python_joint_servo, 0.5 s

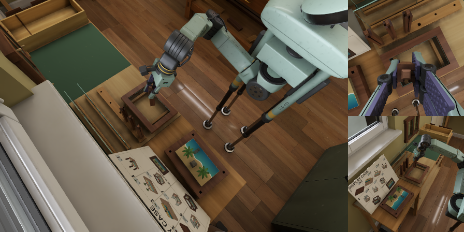R joints 85 107 -60 103 -82 100 47, 668 -255 251, 34 -16 -93, -42 -91 0, 19. Torso joints 597. Base. Camera 878 69 894, -30 -27 -91, -76 64 7
arm.servo_j([1.491, 1.868, -1.039, 1.793, -1.439, 1.741, 0.821])
arm.gripper.move(0.019)
torso.move(0.597)
base.move(0.000, 0.000, 0.000)

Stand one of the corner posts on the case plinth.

arm.servo_j([1.541, 1.805, -0.919, 1.996, -1.291, 1.724, 0.633])
arm.gripper.move(0.000)
